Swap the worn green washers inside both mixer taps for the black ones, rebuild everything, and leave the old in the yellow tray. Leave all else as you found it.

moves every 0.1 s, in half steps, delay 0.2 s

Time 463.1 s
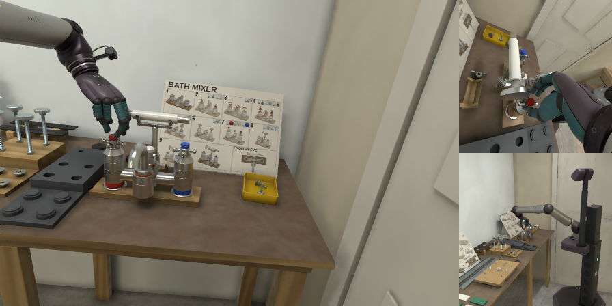C522 R436562416506600503587496450031t515524625i524569625m507570625r490540565l478539560e395502339

hold
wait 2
Rt500506500i500496500m500495500
hold
Rt500506500i500496500m500495500
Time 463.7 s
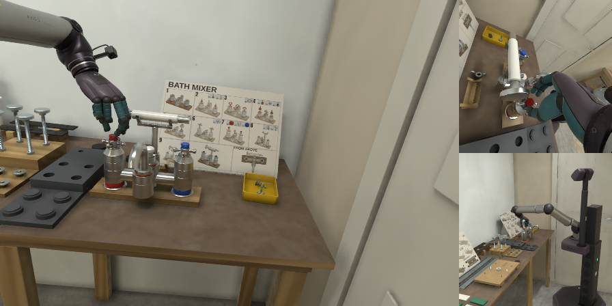C522 R436561416506600503587496450030t515524625i524569625m507569625r490540566l478539560e395502338

Rt500505500i500496500m500495500
Rt500505500i500496500m500495500
Rt500505500i500496500m500495500
Rt500505500i500496500m500495500
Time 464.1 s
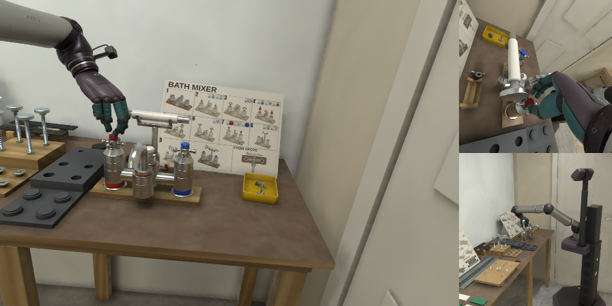C522 R436561416506600503587496450016t515532625i524564625m507562625r490540566l478539560e395502338

Rt500505500i500495500m500495500
Rt500505500i500495500m500495500
Rt500505500i500495500m500495500
R501500498t500505500i500495500m500495500
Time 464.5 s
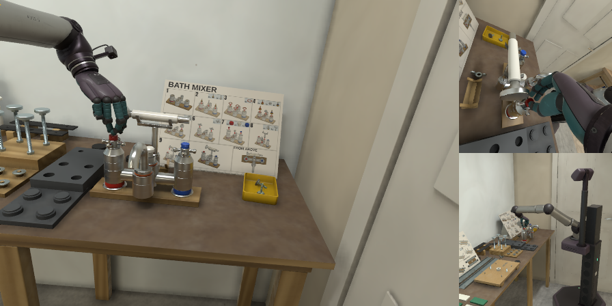C522 R436561416506600503587496450004t515538625i524558625m507556625r490540566l478539560e395502338

R501504498i500495500
R501508498t500505498i499498499m499497499
R501514498t502518493i498492497m499491496r500500498l501500498
R501518496t501512496i499496498m499494497r500500497l501501497
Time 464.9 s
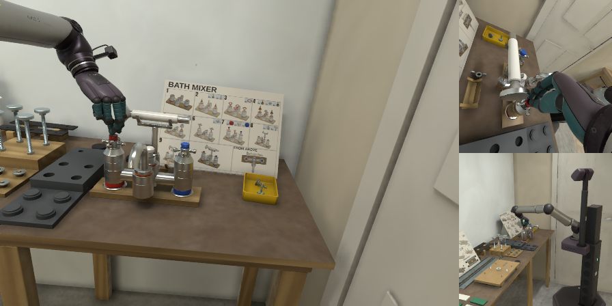C522 R436562416506600503587496450000t515542625i524553626m507552626r490540566l478539560e395502339

R501522498t503525488i497489495m499488493r500500497
R501528498t505538477i495482491m498482488r500500497l501500497
Rt506540474i495480490m499481488r500500497l500500498
R501524496t506536476m499486491r500500497l500500498
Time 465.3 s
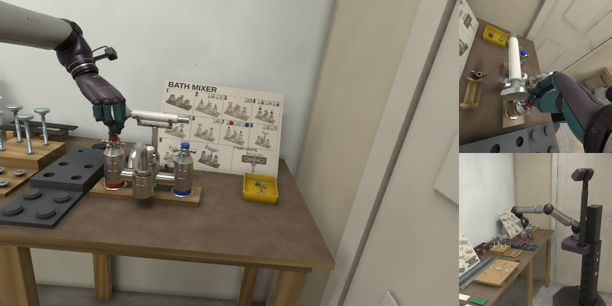C522 R436563416506600503587496450000t516546623i524553625m504547623r490540563l479540557e395503339

Rt506528481m499492495r500500497l500500498
R499518496l500501498
Rr500501497l500501498
Rl500501498
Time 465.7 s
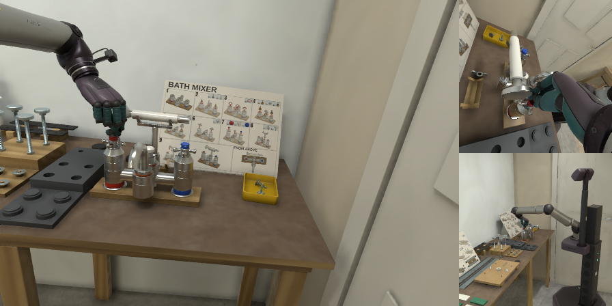C522 R436564416507600504587496450000t515557619i524551625m505540619r490540559l479540553e395503339

Rl500501498
Rr499501499
R499516496t505526481i495481490
R499510496t504514490i497490494m500501499r500500501l500500501
R499500496t501488501i500505499m501516504r500499506l501498503
R499494496t501473505i500513501m501524506l501498507
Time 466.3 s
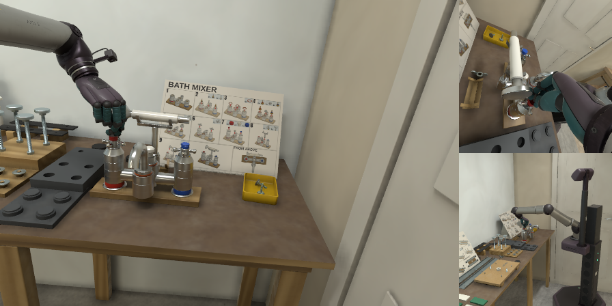C522 R436564416507600504587496450000t515556619i524552625m505540619r490542557l478542552e395503339

R501488496t500469506i500516502
R502486494t499470507i500515502r500500502
R501490496t498479503m500513502r500500502l500500502
R501490496t499493501m500507501r500500502
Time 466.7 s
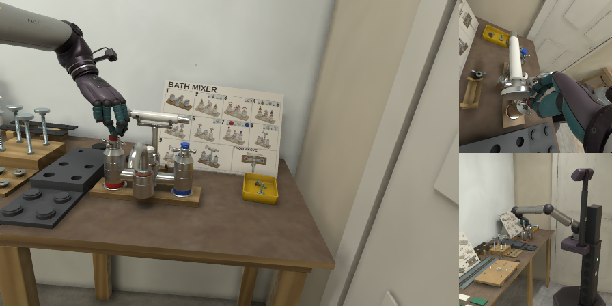C522 R436563416506600503587496450020t516530624i524567626m506563624r490541563l479539558e395503339

Rt500499500r500500502
Rr500500502
hold
Ri499500500
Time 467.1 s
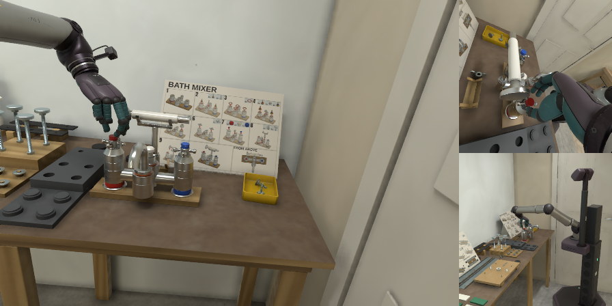C522 R436562416506600503587496450031t515524624i524570626m506570625r490540566l479539559e395502338

R501500498
R501506498
R501510498
R501516498
R501518498
R501516496
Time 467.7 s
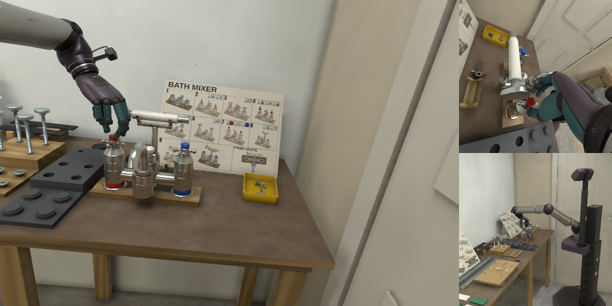C522 R436563416506600503587496450031t515524624i523570626m506570625r490540566l479539559e395503339

R501514496
hold
hold
hold
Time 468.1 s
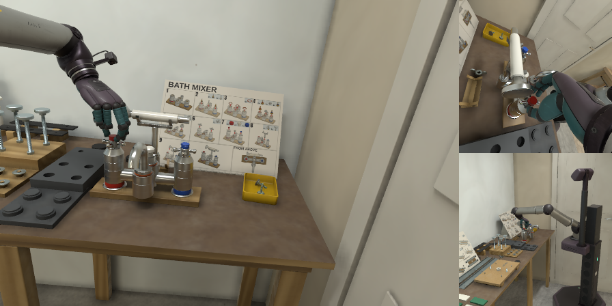C522 R436566416506600503587496450031t515524624i523570626m506570625r490540566l479539559e395503339

hold
Rt500505500i500494500m500495500
hold
Rt500505500i500494500m500495500
Rt500504500i500494500m500495500
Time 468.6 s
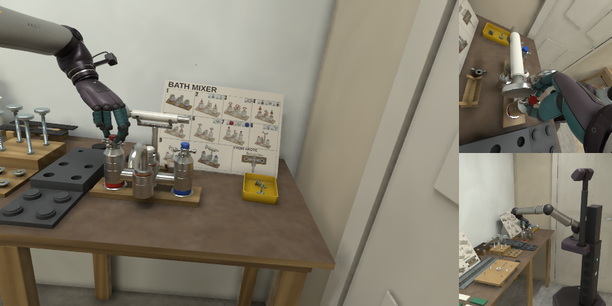C522 R436566416506600503587496450024t515527624i523566626m506566625r490540566l479539559e395503339

Rt500504500i500494500m500495500
Rt500504500i500494500m500495500
Rt500499500i500499500m500494500
Rt500506498i499496498m500497498
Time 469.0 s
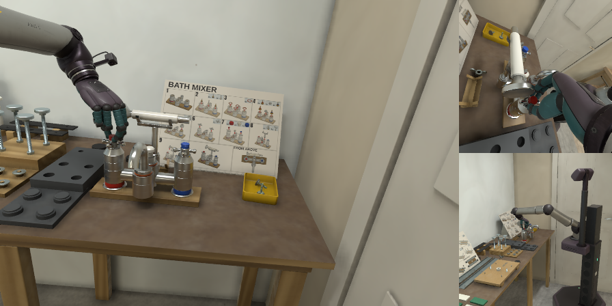C522 R436566416506600503587496450015t515530625i524560626m506560626r490540566l479539559e395503339

Rt501513496i499493497m500496497r500500497l500500498
Rt501514496m500496497l501500497
Rr500500497
R503496499i499493498r500500497l501501498
R503494499m500495498l501500498
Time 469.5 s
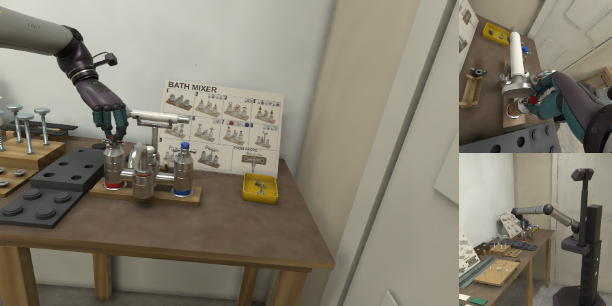C522 R436566416506600503587496450013t515532624i524560626m506560625r490540563l479539557e395503339

R503492499r500500497l500500498
Rt502513496i498492497m500494497l500500498
Rt502515496m500493497r500501497l500500498
Rt502516495i498491497l500501498
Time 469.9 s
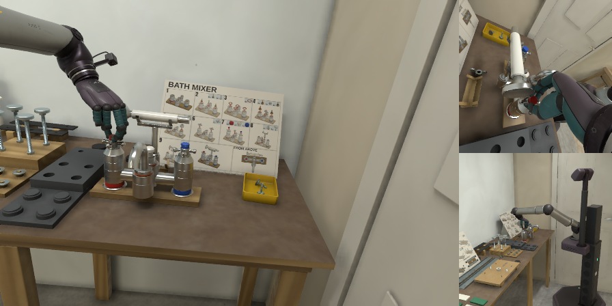C522 R436566416506600503587496450013t515532624i524559626m506560625r490540560l479540554e395503339

Rm499492496r500501498l500501498
Rr500501498
Rt503516495l500501499
hold
Rt502512497i499493498m500494498r500501499
Rt501504499i499498499m500498499r500501500
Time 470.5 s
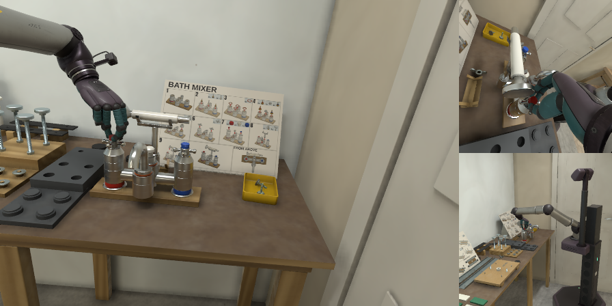C522 R436565416506600503587496450013t515532624i524559626m506560625r490542556l478542551e395503339

Rt500499500i500501500m500501500r500500501l500499500
Rt500497500i500503500m500503500
Rt500495500i500505500m500505500r500499500
Rt500491500i500511500m500510500r500499502l501499504
Rt500494500i500509500m500508500r500497504l501499503
Rm501504500r500499506l501499506
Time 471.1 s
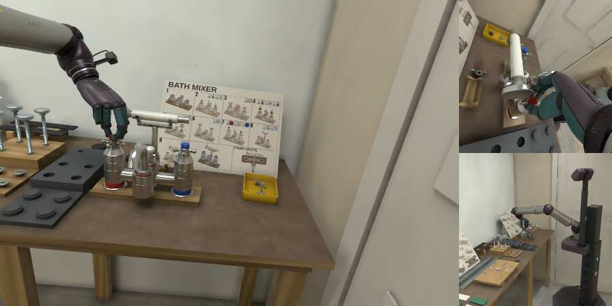C522 R436565416506600503587496450022t515527624i524564626m506565625r490542557l478541552e395503339

hold
Rr500500502l500500504
R501496496r500500502l500500502
R501488496r500500502
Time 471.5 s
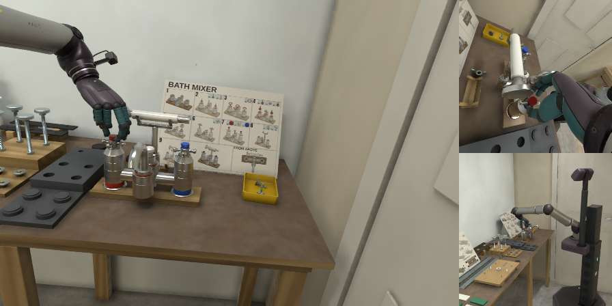C522 R436565416506600503587496450034t514522624i524571626m506571625r491540563l479539558e395503339

R501480496
R501480498r499500502
hold
Rr500500501
